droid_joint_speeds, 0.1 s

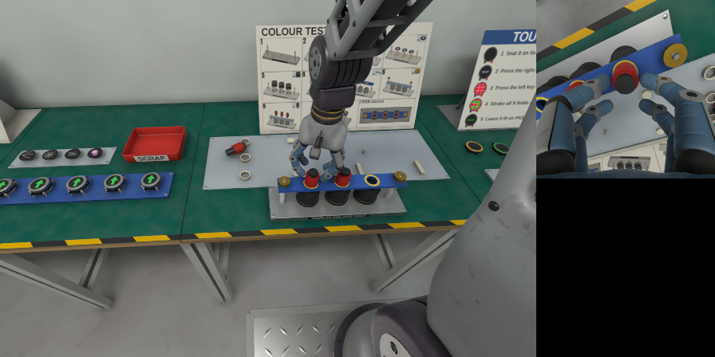R joints -8 13 133 0 33 -60, 666 51 121, 0 0 -100, 38 93 0, 34, tips 18 -25 147, 18 25 147, -18 25 146, -18 -25 146. Torso joints 384. Base. Head -4 51. Camera 298 185 546, 63 -4 -78, -7 -100 0

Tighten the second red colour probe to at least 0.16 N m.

[-0.10, 0.01, -0.02, 0.00, 0.01, -2.13, 0.73, 0.000, 0.000, 0.000, 0.000, 0.000, 0.000, 0.000, 0.000, 0.000, 0.000, 0.000, 0.000, 0.000, 0.000, 0.000, 0.00, 0.00, 0.00]
